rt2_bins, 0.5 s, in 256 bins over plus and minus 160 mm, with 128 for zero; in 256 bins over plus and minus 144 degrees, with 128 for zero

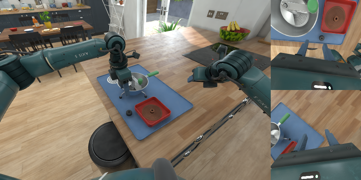R 579 -171 174, 67 7 -74, 10 -99 0, 61. L 497 143 137, 3 -10 -99, -79 -61 4, 48. Base. Head 11 41. Camera 112 16 486, 74 15 -66, 20 -98 0

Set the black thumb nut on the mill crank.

0 128 128 128 128 128 128 113 105 112 71 132 129 133 145 128 128 128 128 128
